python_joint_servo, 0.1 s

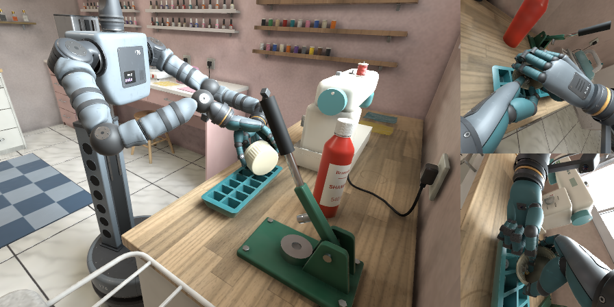R joints 47 25 -47 96 20 -62 -1, 593 -82 881, 49 -24 -83, 70 68 21, 83, tips 15 -1 124, 21 96 125, 4 97 125, -13 94 122, -28 93 108. L joints 59 12 -51 42 113 -70 15, 510 -58 882, -60 -77 -22, -78 50 38, 0, tips 32 -83 87, 27 -143 97, 5 -40 64, -9 -37 59, -21 -38 54. Torso joints 671. Camera 726 -722 1208, -29 85 -45, 94 34 4
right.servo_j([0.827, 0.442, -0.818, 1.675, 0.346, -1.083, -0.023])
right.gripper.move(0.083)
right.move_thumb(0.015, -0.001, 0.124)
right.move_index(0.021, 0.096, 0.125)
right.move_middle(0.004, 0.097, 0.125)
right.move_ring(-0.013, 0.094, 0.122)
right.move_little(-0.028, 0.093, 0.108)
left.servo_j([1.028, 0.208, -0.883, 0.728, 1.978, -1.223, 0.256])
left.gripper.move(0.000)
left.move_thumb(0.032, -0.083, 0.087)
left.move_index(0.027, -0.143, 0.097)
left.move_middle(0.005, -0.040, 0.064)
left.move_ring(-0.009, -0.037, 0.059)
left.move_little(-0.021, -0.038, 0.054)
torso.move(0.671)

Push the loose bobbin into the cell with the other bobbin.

right.servo_j([0.827, 0.442, -0.817, 1.678, 0.345, -1.085, -0.023])
right.gripper.move(0.068)
right.move_thumb(0.015, 0.045, 0.119)
right.move_index(0.020, 0.069, 0.125)
right.move_middle(0.004, 0.082, 0.124)
right.move_ring(-0.012, 0.088, 0.122)
left.servo_j([1.008, 0.233, -0.883, 0.779, 1.975, -1.212, 0.274])
left.move_little(-0.021, -0.038, 0.055)
